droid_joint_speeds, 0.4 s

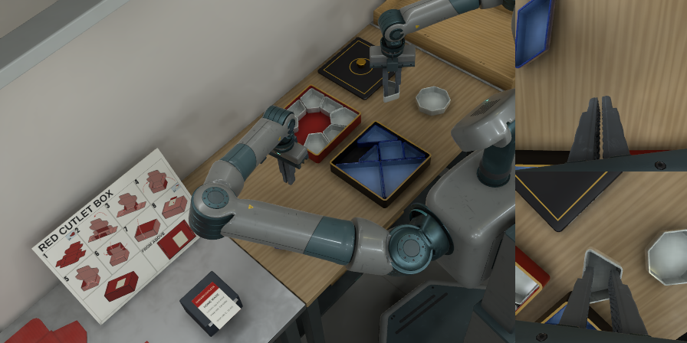R joints 113 37 -113 106 -74 77 105, 587 -193 981, 0 -1 -100, -66 -75 1, 22. L joints 118 48 -116 119 -77 76 -5, 524 250 980, 1 0 -100, 94 33 1, 5. Torso joints 663. Base. Camera -387 722 2419, 55 -23 -80, -56 -81 -15

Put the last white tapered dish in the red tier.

[-0.16, -0.61, 0.18, -0.53, 0.06, 0.07, -0.67, 0.80, 0.15, 0.59, -0.10, 0.60, -0.16, 0.14, -0.52, 0.94, 0.000, 0.000, 0.000, 0.000]
